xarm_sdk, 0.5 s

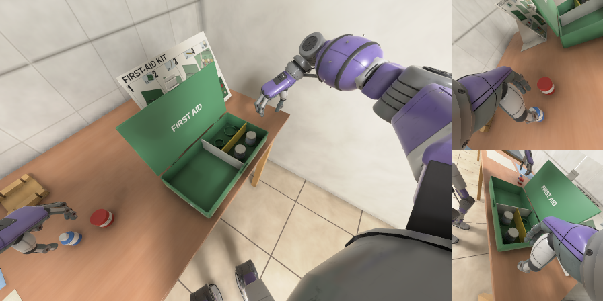R 500 -383 122, 0 0 -100, 18 98 0, 49, tips 15 15 125, 24 78 126, 7 78 126, -10 40 66. L 380 319 84, 1 -1 -100, -87 50 -1, 53, tips 15 -13 125, 24 -81 126, 7 -81 126, -10 -40 66. Base. Head -25 55. Camera 134 -30 546, 52 -24 -82, -42 -91 0
right.set_servo_cartesian([500.4, -382.6, 121.7, 179.9, -0.1, 169.8])
right.set_gripper_position(432)
right.move_thumb(14.7, 14.6, 124.9)
right.move_index(23.7, 78.4, 125.9)
right.move_middle(6.5, 78.4, 125.5)
right.move_ring(-9.9, 40.2, 65.7)
left.set_servo_cartesian([380.1, 319.2, 83.6, -179.4, -0.1, -119.8])
left.set_gripper_position(472)
left.move_thumb(15.4, -12.9, 124.7)
left.move_index(23.9, -81.1, 125.6)
left.move_middle(6.7, -81.5, 125.8)
left.move_ring(-10.0, -40.1, 66.0)
base.move(0.0, 0.0, 0.0)
head.move(-25.1, 55.0)

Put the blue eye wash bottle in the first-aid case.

right.set_servo_cartesian([500.4, -382.6, 121.8, 179.9, -0.1, 169.8])
right.set_gripper_position(430)
right.move_thumb(14.7, 14.7, 124.9)
right.move_index(23.7, 78.4, 125.8)
right.move_middle(6.6, 78.5, 125.6)
right.move_ring(-9.9, 40.2, 65.8)
left.set_servo_cartesian([380.2, 337.6, 80.7, -179.5, 0.0, -119.9])
left.set_gripper_position(474)
left.move_thumb(15.4, -12.7, 124.7)
left.move_index(23.9, -80.8, 125.6)
left.move_middle(6.6, -81.7, 125.8)
left.move_ring(-10.1, -40.4, 65.6)
base.move(0.0, 0.3, 0.0)
head.move(-24.9, 55.0)
